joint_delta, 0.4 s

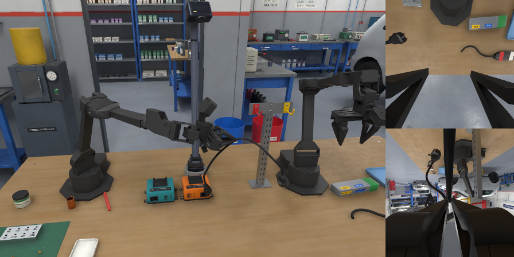R joints 57 21 72 71 49 -80, 258 108 317, -26 93 -27, -96 -27 -1, 5. L joints 2 -19 91 -3 108 4, 301 472 321, 0 5 -100, -5 100 5, 66. Camera 1010 -51 695, -91 3 -41, 4 100 0

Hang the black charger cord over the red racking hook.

R582576333407441651495
